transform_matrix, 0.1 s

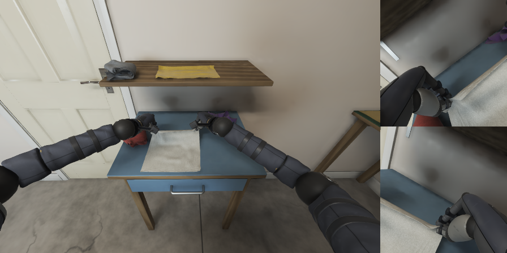R 715 -33 872, 35 30 -88, 91 12 40, 0, tips 13 38 125, 21 47 125, 3 48 126, -13 47 122, -28 49 110. L 699 174 872, 39 -14 -91, -91 13 -41, 0, tips 14 -37 125, 22 -49 125, 4 -48 125, -13 -47 122, -28 -49 109. Base. Head 0 38. Camera 137 0 1329, 79 0 -62, 0 -100 0
right matrix: -0.224 0.908 0.354 0.715 0.946 0.115 0.303 -0.033 0.234 0.403 -0.885 0.872; gripper: 0.000; thumb: 0.013 0.038 0.125; index: 0.021 0.047 0.125; middle: 0.003 0.048 0.126; ring: -0.013 0.047 0.122; little: -0.028 0.049 0.110
left matrix: -0.173 -0.905 0.389 0.699 -0.982 0.127 -0.142 0.174 0.079 -0.406 -0.910 0.872; gripper: 0.000; thumb: 0.014 -0.037 0.125; index: 0.022 -0.049 0.125; middle: 0.004 -0.048 0.125; ring: -0.013 -0.047 0.122; little: -0.028 -0.049 0.109
base: 0.000 0.000 0.000
head: -0.002 0.664

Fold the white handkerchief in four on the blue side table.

right matrix: -0.224 0.894 0.387 0.704 0.948 0.108 0.299 -0.033 0.226 0.434 -0.872 0.882; thumb: 0.016 0.053 0.120; index: 0.020 0.042 0.122; middle: 0.004 0.043 0.124
left matrix: -0.174 -0.898 0.404 0.691 -0.982 0.127 -0.142 0.175 0.076 -0.422 -0.904 0.882; thumb: 0.016 -0.053 0.120; index: 0.020 -0.042 0.123; middle: 0.005 -0.044 0.124
head: 0.000 0.663
